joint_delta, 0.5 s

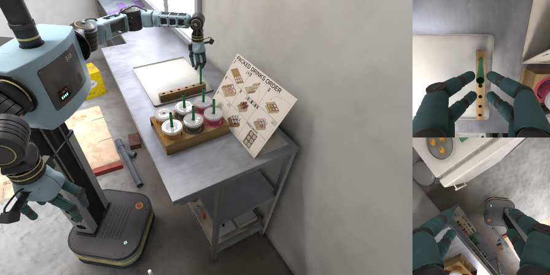R joints 129 102 -102 126 -80 115 21, 308 -412 1188, 0 0 -100, -100 -9 0, 84, tips 18 -50 132, 19 50 131, -19 50 131, -19 -50 131. L joints 76 76 -76 76 -93 90 -56, 467 529 1058, 0 0 -100, 58 -82 0, 17, tips 19 16 131, 19 -17 131, -19 -15 131, -19 17 131. Torso joints 810. Base. Camera 673 -648 1698, -9 71 -70, 99 14 1

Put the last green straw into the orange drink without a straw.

Ri500500500m500500500r500500500 L499499500499500500490490t500496499i500503499m500511500r500491500 B500500500
